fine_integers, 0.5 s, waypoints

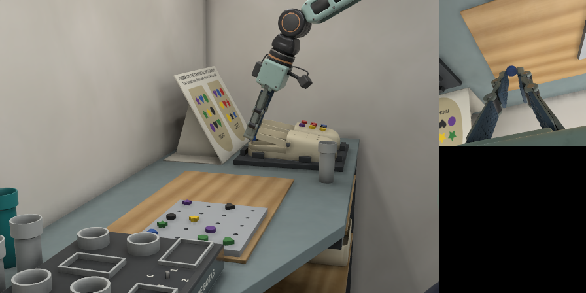R 550 -66 151, 36 0 -93, 1 100 0, 19. Base. Camera 258 1241 401, 27 -94 -21, -96 -28 0
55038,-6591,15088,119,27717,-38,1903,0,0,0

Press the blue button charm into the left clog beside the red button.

51438,-25608,16623,100,27110,-182,924,2,-1,0
